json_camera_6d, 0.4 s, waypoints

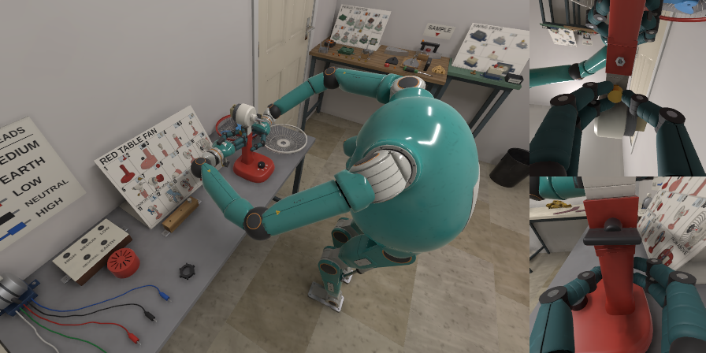R -74 -132 1086, -50 77 -40, -86 -37 35, 33, tips 0 -25 145, 12 24 146, -12 25 146. L -98 -173 983, 50 -61 61, -87 -32 39, 8, tips 0 12 144, 12 -14 146, -12 -11 145. Base. Camera 796, 2 -70 -71
{"right": {"position": [-0.074, -0.132, 1.086], "rotation": [-0.118, -0.522, -0.845, -0.858, -0.375, 0.351], "gripper": 0.033, "thumb": [0.000, -0.025, 0.145], "index": [0.012, 0.024, 0.146], "middle": [-0.012, 0.025, 0.146]}, "left": {"position": [-0.098, -0.173, 0.983], "rotation": [0.043, 0.722, 0.690, -0.866, -0.318, 0.386], "gripper": 0.008, "thumb": [0.000, 0.012, 0.144], "index": [0.012, -0.014, 0.146], "middle": [-0.012, -0.011, 0.145]}, "base": [0.000, 0.000, 0.000]}

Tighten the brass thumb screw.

{"right": {"position": [-0.074, -0.133, 1.086], "rotation": [-0.118, -0.522, -0.845, -0.858, -0.374, 0.352], "gripper": 0.018, "thumb": [0.000, -0.004, 0.137], "index": [0.012, 0.009, 0.141], "middle": [-0.012, 0.007, 0.140]}, "left": {"position": [-0.097, -0.171, 0.985], "rotation": [-0.668, 0.184, 0.721, -0.552, -0.772, -0.315], "gripper": 0.000, "thumb": [0.000, -0.009, 0.132], "index": [0.012, 0.006, 0.137], "middle": [-0.012, 0.005, 0.137]}, "base": [0.000, 0.000, 0.000]}
